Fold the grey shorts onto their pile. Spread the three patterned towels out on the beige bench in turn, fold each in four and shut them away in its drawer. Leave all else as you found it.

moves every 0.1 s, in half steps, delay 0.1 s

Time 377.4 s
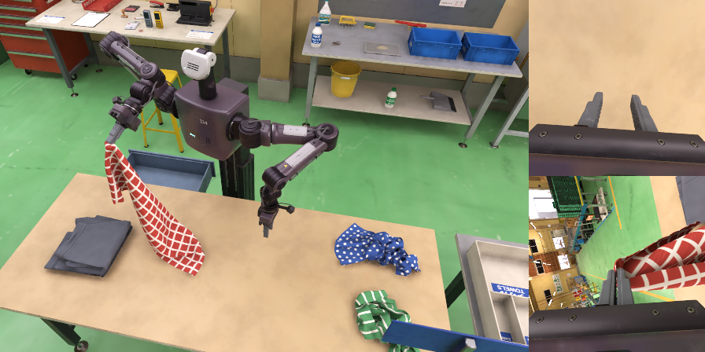C546 R367708488454547425524588540002e351671596 L508813467497599483464483408041e565729524

hold
hold
hold
hold
hold
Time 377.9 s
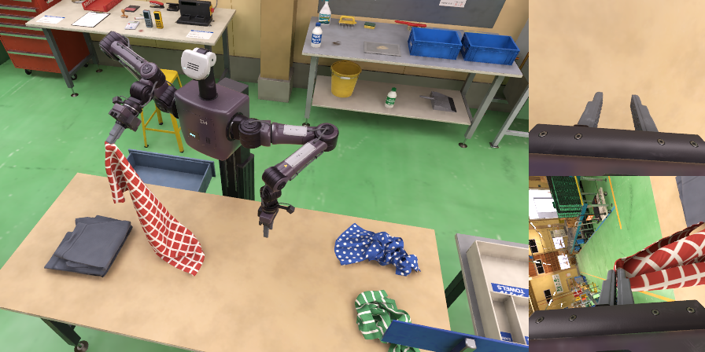C546 R367708488454547425524588540002e351671596 L508813467497599483464483408041e565729524

hold
hold
hold
hold
hold
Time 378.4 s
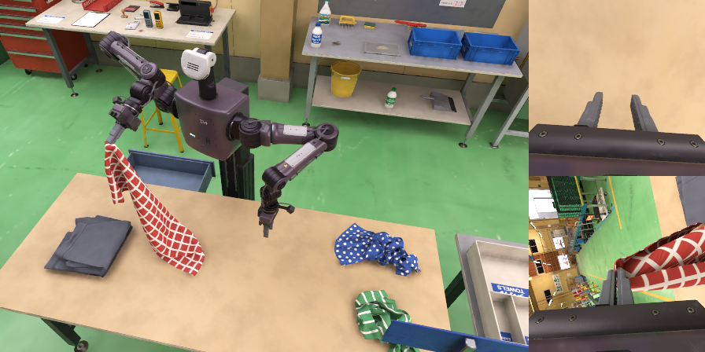C546 R367708488454547425524588540002e351671596 L508813467497599483464483408041e565729524

hold
hold
hold
hold
hold
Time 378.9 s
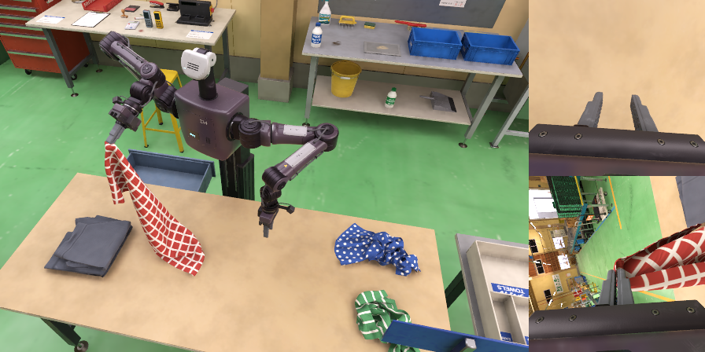C546 R367708488454547425524588540002e351671596 L508813467497599483464483408041e565729524

hold
hold
hold
hold
hold
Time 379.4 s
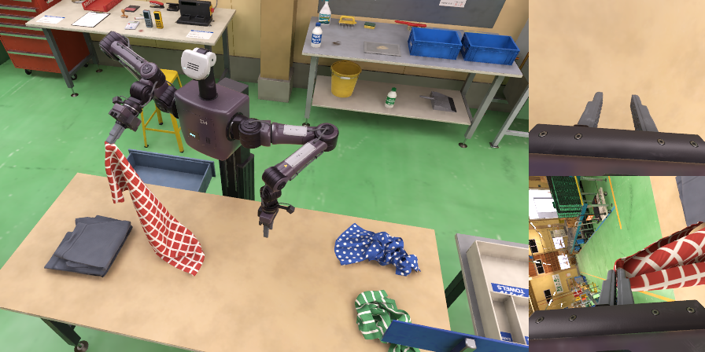C546 R367708488454547425524588540002e351671596 L508813467497599483464483408041e565729524

R512496478 L487510506498498501500
R525492454 L474520507498494501500
R532492442498500501500 L471524506498494501500
R532492442497500502500 L473526505499494503500
R530490446497500502500e539484449 L472524508499494503500
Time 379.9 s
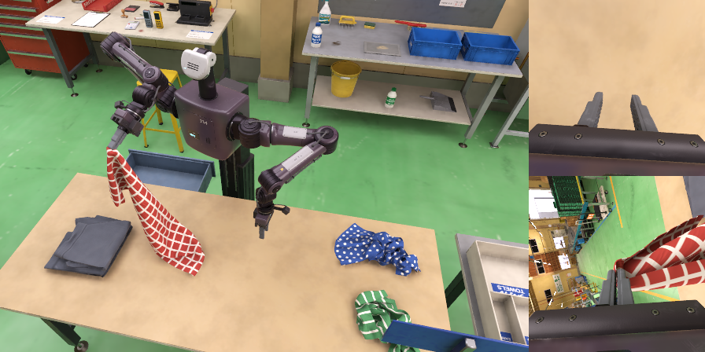C546 R373707476453546424524589540002e358667584 L502819468497598482468482407041e564729518

R529488449496500500500e541486453 L471522511498494501500
R529490449496500500500 L470522512498494501500
R528490447 L470522509498494501497
R530490446498500501500 L471524506498494501500
R530492446497500502500 L472524508499494503500
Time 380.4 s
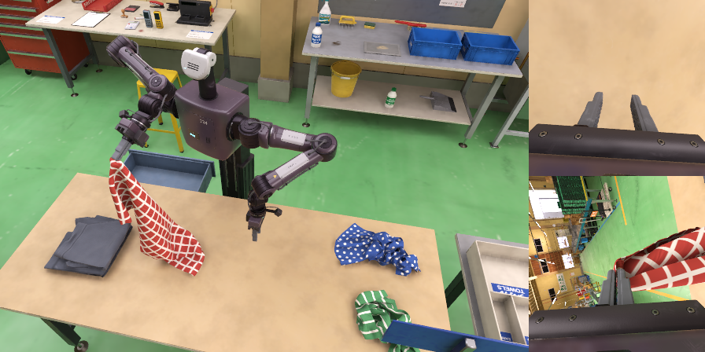C546 R381704460453544424523590538002e370665571 L494826470497598481474481405041e561730507

R530490446 L472524508499494503500
R531490448497498502500e545506455 L473524510498494501500
R531490448e546506457 L470522509498494501496
R527490452496500500500 L472520508498494501500
R515494472 L483512506498496501500
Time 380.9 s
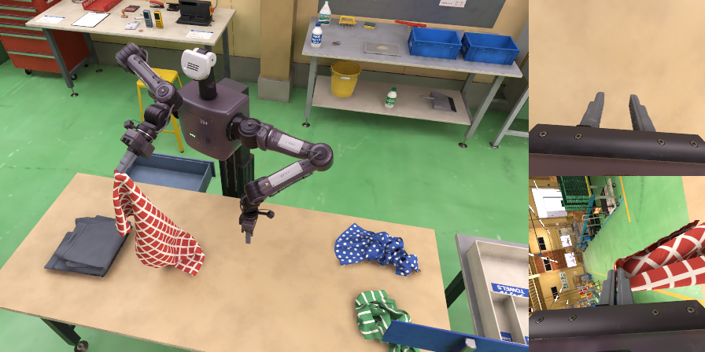C546 R389702445452542423521591536002e379666561 L487832471496598480479480404037e557732498

hold
L499498506
hold
hold
R501498502
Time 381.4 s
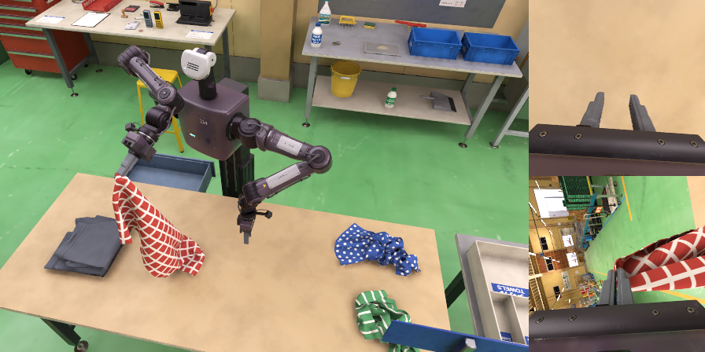C546 R390702443452541422522591535002e382666558 L486833472496598479481479404037e556733495

hold
hold
hold
hold
hold
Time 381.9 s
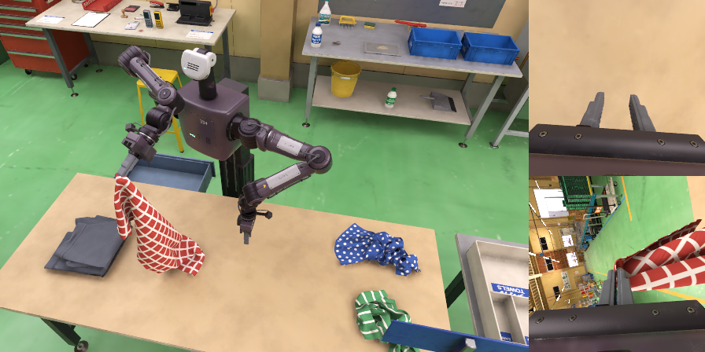C546 R391702442452541422522591535002e382666558 L486833472496598480481479404037e556733495

R498498504
R498496504
hold
hold
hold
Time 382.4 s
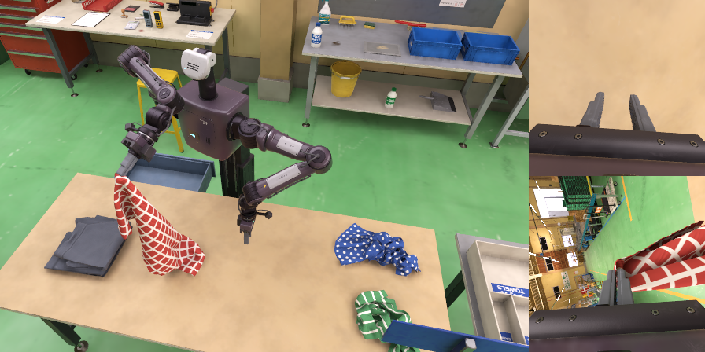C546 R390702443452541422522591535002e382666558 L486833472496598480481479404037e556733495

hold
hold
hold
hold
hold
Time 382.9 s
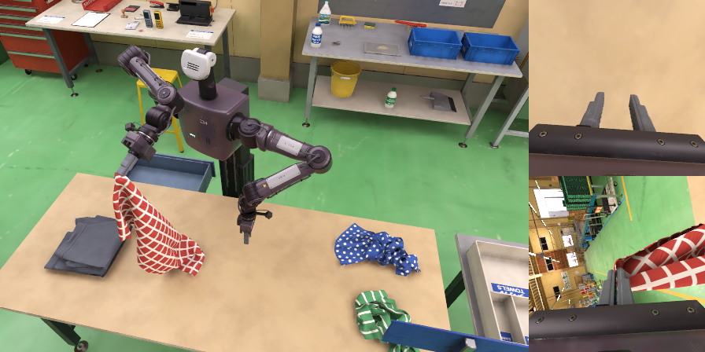C546 R390702443452541422522591535002e382666558 L486833472496598480481479404037e556733495

hold
hold
hold
hold
hold
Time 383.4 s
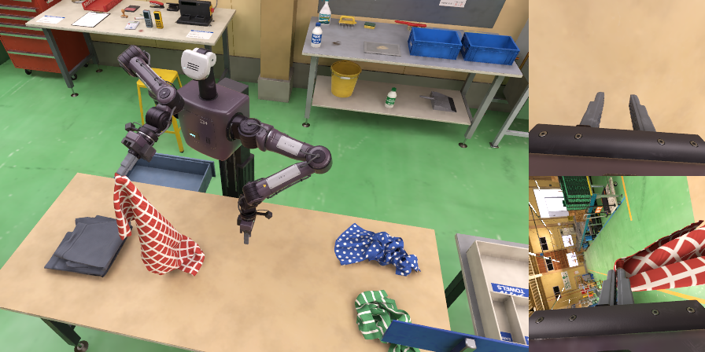C546 R390702443452541422522591535002e382666558 L486833472496598480481479404037e556733495

hold
hold
hold
hold
hold
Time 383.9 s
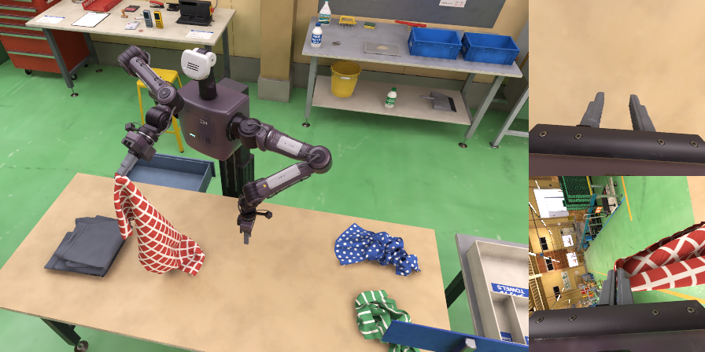C546 R390702443452541422522591535002e382666558 L486833472496598480481479404037e556733495

hold
hold
hold
hold
hold
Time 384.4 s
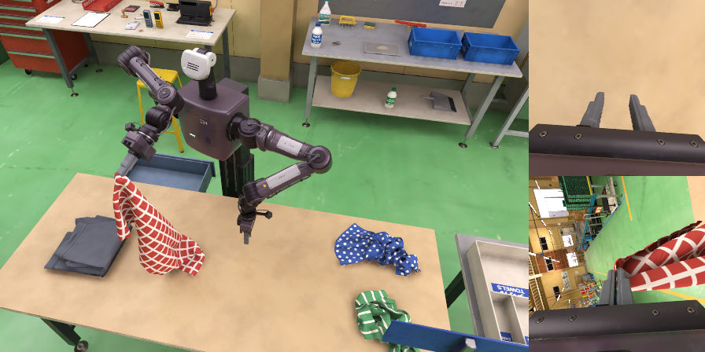C546 R390702443452541422522591535002e382666558 L486833472496598480481479404037e556733495

hold
hold
hold
hold
hold
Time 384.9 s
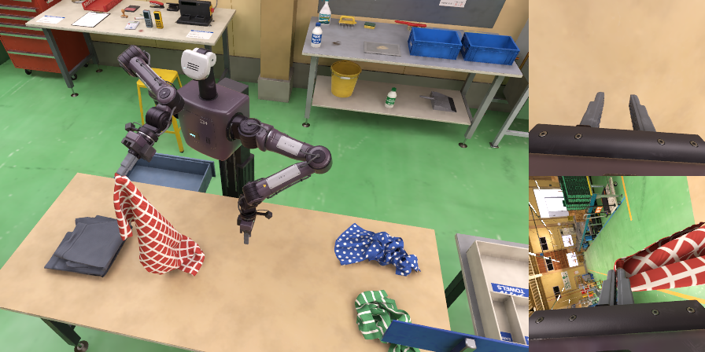C546 R390702443452541422522591535002e382666558 L486833472496598480481479404037e556733495

hold
hold
hold
hold
hold
hold
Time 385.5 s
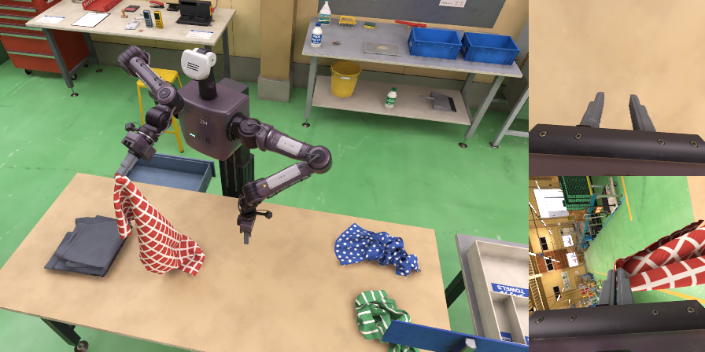C546 R390702443452541422522591535002e382666558 L486833472496598480481479404037e556733495

hold
hold
hold
hold
hold
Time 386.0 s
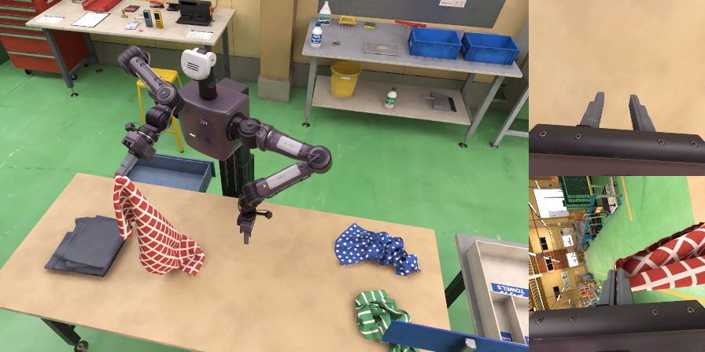C546 R390702443452541422522591535002e382666558 L486833472496598480481479404037e556733495

hold
hold
hold
hold
hold
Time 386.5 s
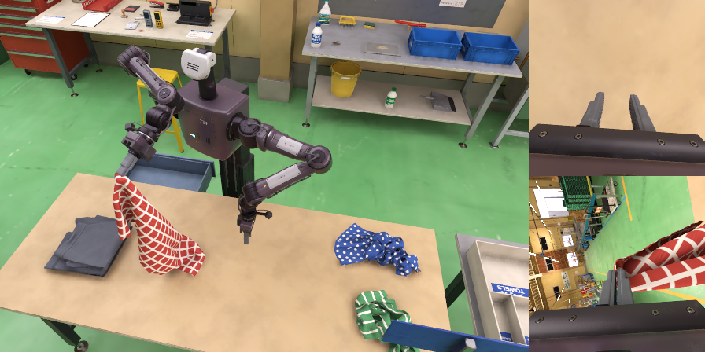C546 R390702443452541422522591535002e382666558 L486833472496598480481479404037e556733495

hold
hold
hold
hold
hold
hold
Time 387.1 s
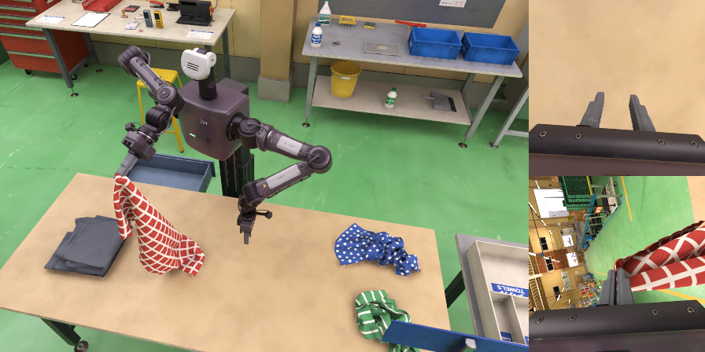C546 R390702443452541422522591535002e382666558 L486833472496598480481479404037e556733495

hold
hold
R500474512498498501500
R502450518495496503500
R501440521495496503500
R501442521495496503500
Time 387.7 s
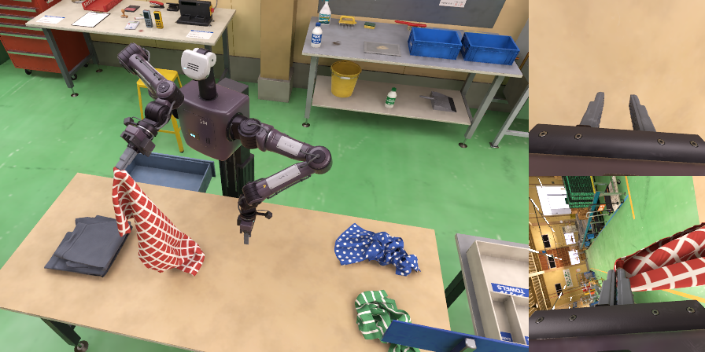C546 R391693445453538420519592533002e381665562 L486833472496598480481479404037e556733495

R502442518495496503500e507490522
R503442517494496501500e509490522
R502442518492496503500
R503442519493496504500
R503442519495496503500
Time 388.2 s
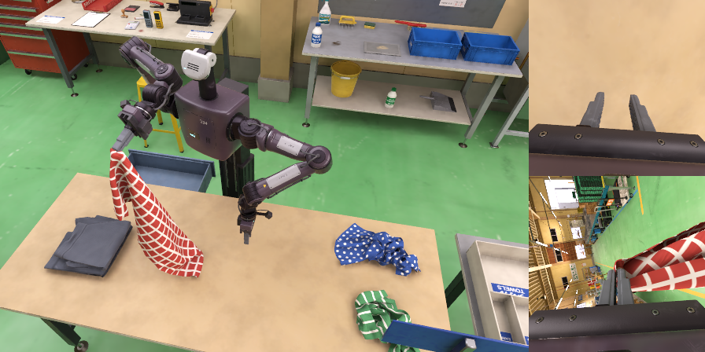C546 R392678449456533417515595529002e382662568 L486833472496598480481479404037e556733496

R501442521495498503500
R500442519492498503500
R502448518494496501500
R501466513497498502500
hold
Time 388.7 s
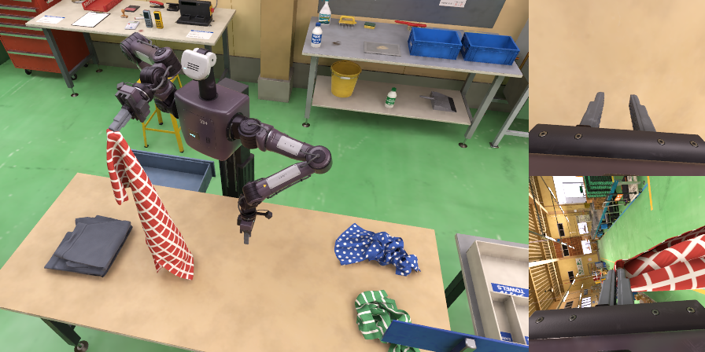C546 R392664453457528414513596525002e382661572 L486833472496598480481479404037e556733496

hold
hold
hold
hold
R500500504
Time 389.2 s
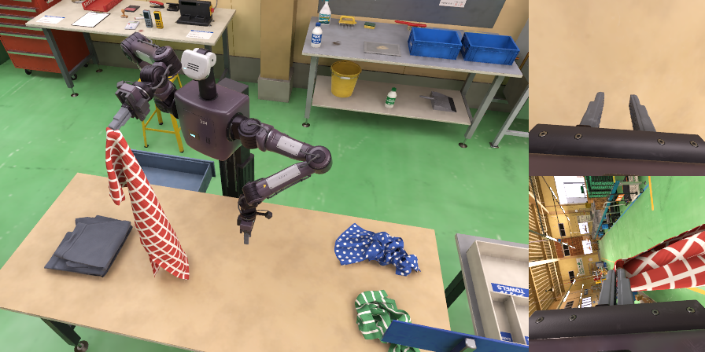C546 R392664452457528414512596525002e382661573 L486833472496598480481479404037e556733495

hold
hold
R498498504
R498498504
hold
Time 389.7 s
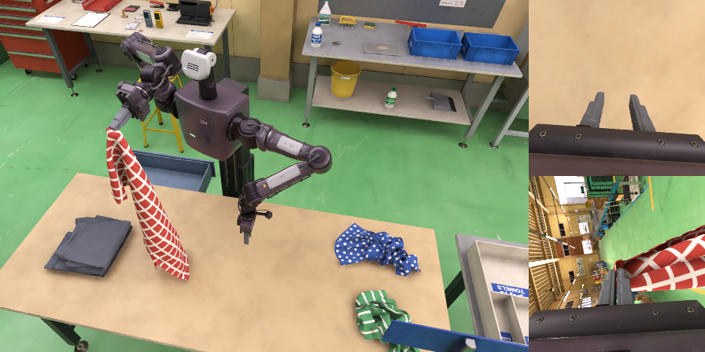C546 R392664452457528414512596525002e382661572 L486833472496598480481479404037e556733496

hold
hold
hold
hold
hold
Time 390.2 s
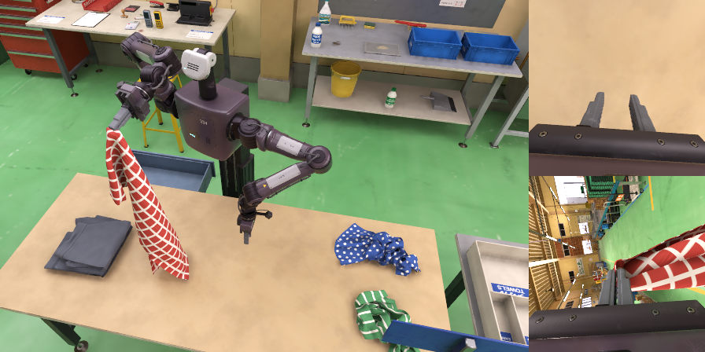C546 R392664452457528414512596525002e382661572 L486833472496598480481479404037e556733496

hold
hold
hold
hold
hold
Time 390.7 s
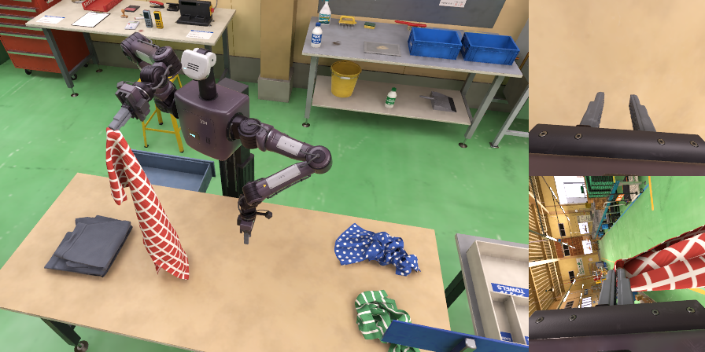C546 R392664452457528414512596525002e382661572 L486833472496598480481479404037e556733496

hold
hold
hold
hold
hold
